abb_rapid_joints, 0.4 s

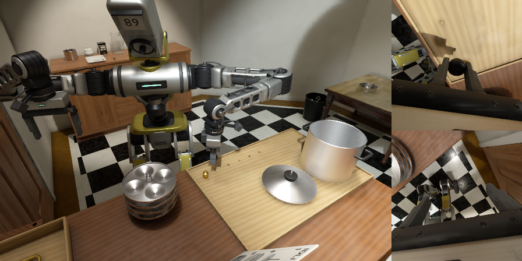R joints 111 67 -79 117 -68 112 -124, 340 -280 259, 0 0 -100, 0 -100 0, 110. L joints 98 61 -102 133 90 -84 146, 320 208 80, 0 0 -100, 96 -27 0, 30. Torso joints 347. Base. Camera 968 60 638, -83 11 -55, 14 99 -2
T_ROB_R: MoveAbsJ [110.6,66.8,-79.2,117.3,-67.9,111.9,-124.4], vmax, fine, tool0;
T_ROB_R: g_MoveTo 110.0;
T_ROB_L: MoveAbsJ [98.2,61.0,-102.1,132.9,89.5,-83.6,146.2], vmax, fine, tool0;
T_ROB_L: g_MoveTo 30.1;
Set_torso [347.3];
Set_base [0.0,0.0,0.0];

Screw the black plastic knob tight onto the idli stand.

T_ROB_R: MoveAbsJ [110.9,66.6,-79.1,116.9,-67.6,112.3,-124.3], vmax, fine, tool0;
T_ROB_L: MoveAbsJ [104.9,44.0,-97.0,122.1,100.8,-87.2,147.2], vmax, fine, tool0;
T_ROB_L: g_MoveTo 0.0;
Set_torso [344.5];
Set_base [-0.1,0.0,0.0];
